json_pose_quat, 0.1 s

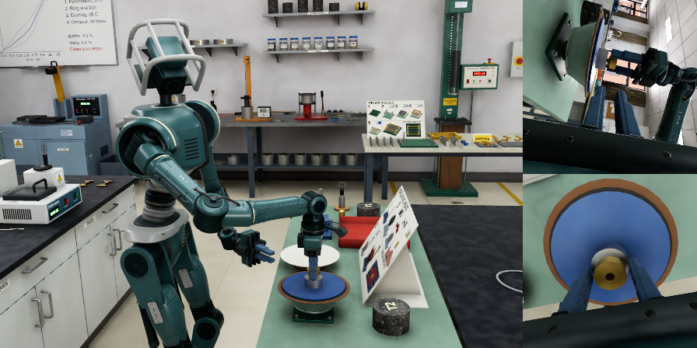R 535 -199 896, 0 1 -100, 6 -100 -1, 49. L 384 -97 888, 81 -59 0, 0 0 100, 15. Base. Camera 721 -1628 1564, -22 94 -25, 98 22 -3
{"right": {"position": [0.535, -0.199, 0.896], "rotation": [0.005, -1.000, -0.030, 0.001], "gripper": 0.049}, "left": {"position": [0.384, -0.097, 0.888], "rotation": [0.629, 0.632, 0.320, 0.320], "gripper": 0.015}, "base": [0.000, 0.000, 0.000]}

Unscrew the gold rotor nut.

{"right": {"position": [0.535, -0.198, 0.896], "rotation": [0.003, -0.981, 0.195, 0.003]}}
